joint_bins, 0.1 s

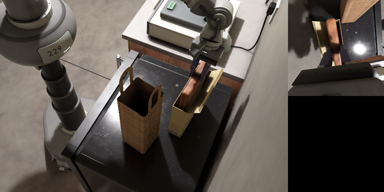R joints -29 68 -10 46 -6 70 -76, 649 237 1170, 5 -25 -97, -97 -24 1, 28. Torso joints 400. Camera 913 -298 1934, -37 38 -85, 71 70 1

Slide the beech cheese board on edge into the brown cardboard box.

128 133 128 126 128 125 129 1 128
